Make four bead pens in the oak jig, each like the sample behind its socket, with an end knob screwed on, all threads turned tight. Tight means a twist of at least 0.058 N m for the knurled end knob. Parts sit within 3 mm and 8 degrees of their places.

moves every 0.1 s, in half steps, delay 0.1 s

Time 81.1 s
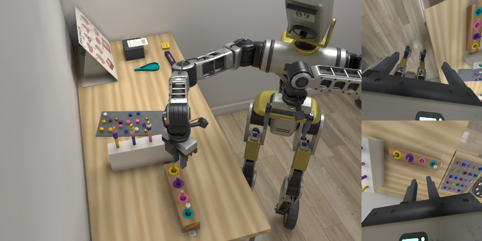C544 R495714428499600500568500427025e498679497 L582698440500600500404500528110e653654442

R457466607502502499500
R454476610
R454484610500502498500
R454494610500504498500
R454502610
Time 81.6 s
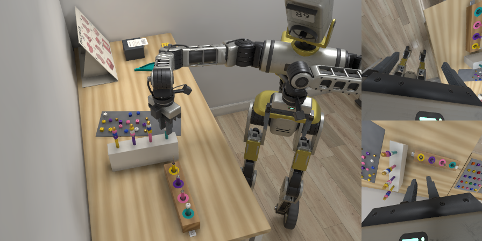C544 R485708454500600500567500425025e489679519 L582698440500600500404500528110e653655442

R454510610502502500500
R456516611502502500500
R456524609500502498500
R457530607500502498500
R457538605500504500500
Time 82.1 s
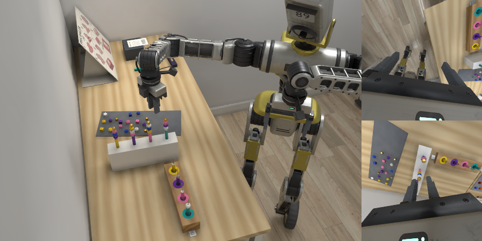C544 R472712484500600500565500424025e487684547 L582698440500600500404500528110e653655442

R458546601
R458554599502502500500
R460562593502502500500e532512575 Le500498500
R464572586500502500500e534514565
R467582579500502500500
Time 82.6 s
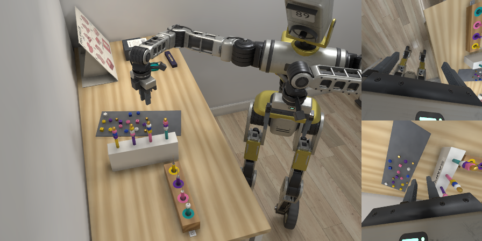C544 R461726511500600500563500422025e494687572 L582698440500600500404500528110e653654442

R471592571500504500500
R476598560
R481606547e514508518
R486610534500502500500
R491598521
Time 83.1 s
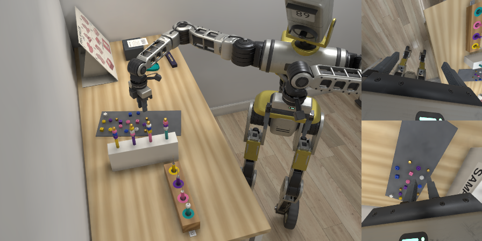C544 R455753528500600500562500421025e501689583 L582698440500600500404500528110e653654442

R496580509
R500556502
R500536500
R500516500
hold
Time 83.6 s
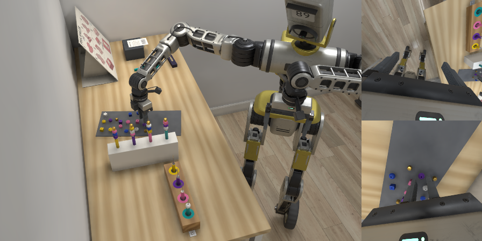C544 R454770530500600500561500421025e499689580 L582698440500600500404500528110e653654442

hold
R500500500
hold
R500508500
R500522500
R498530500500498502500
R498532500
